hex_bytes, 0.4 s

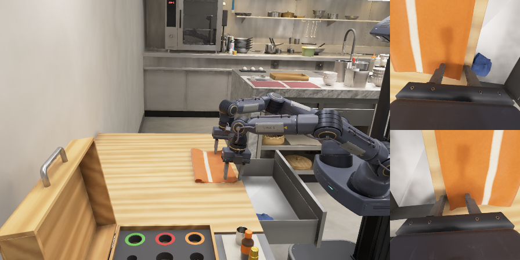R 151 620 1460, -8 100 -1, -99 -8 -10, 49. L 176 620 1203, -8 100 -1, 99 8 9, 50. Base. Camera 1485, 1 33 94, 100 -3 0

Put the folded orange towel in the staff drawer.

7FA8078018037F97FFEA48067FA8028097FA800E99800800800
